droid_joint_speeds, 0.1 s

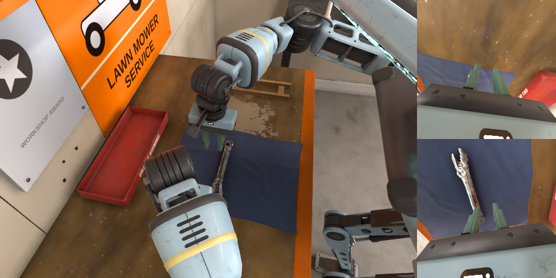R joints 137 12 -98 76 -75 87 -27, 568 -24 916, 1 2 -100, 100 0 1, 28. L joints 131 39 -86 90 101 -92 -37, 566 185 929, 0 -15 -99, 100 1 0, 28. Torso joints 316. Base. Camera 420 443 1518, 21 -61 -76, -96 -27 -5

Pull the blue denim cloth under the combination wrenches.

[-0.18, 0.06, 0.00, -0.70, -0.06, 0.02, -0.73, 0.75, -0.11, -0.70, -0.06, -0.99, -0.20, 0.00, -0.31, 0.74, -0.001, 0.000, 0.000, 0.00]
